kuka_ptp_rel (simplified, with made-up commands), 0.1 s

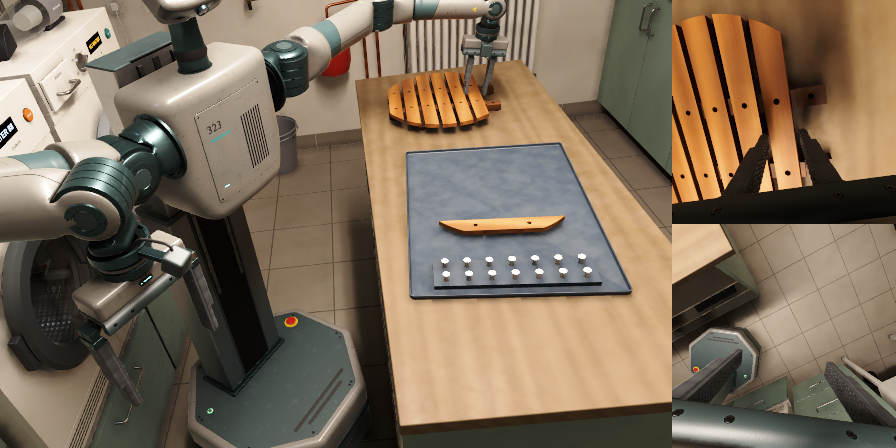R joints -4 113 17 123 -64 87 -143, 403 -450 243, 0 0 -100, 0 -100 0, 128. L joints 82 96 -89 63 -86 93 89, 295 856 45, -13 -9 -99, 84 52 -16, 47. Torso joints 667. Base. Camera 901 -672 791, -51 62 -60, 82 56 -12

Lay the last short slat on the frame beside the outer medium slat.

L: PTP_REL {A1 0.37, A2 0.16, A3 0.86, A4 0.38, A5 -0.56, A6 1.06, A7 0.29}
L: GRIP(54.2)
